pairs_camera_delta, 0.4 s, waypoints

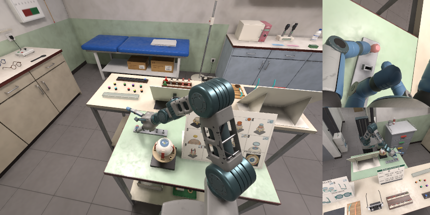R -127 107 843, -60 27 76, 51 -59 62, 34, tips 0 -26 157, 126 0 136, 0 26 158, 24 0 98. Base. Camera 733, 0 -72 -69

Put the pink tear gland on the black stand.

position x=-22 y=+14 z=+33 rotation rx=+0.1 ry=+0.0 rz=-0.1 grip=+1 thumb thumb_x=+0 thumb_y=+0 thumb_z=+0 index index_x=+0 index_y=+0 index_z=+0 middle middle_x=+0 middle_y=-1 middle_z=+0 ring ring_x=+0 ring_y=+0 ring_z=+1 | base forward=+0 left=+0 turn_left=+0.0
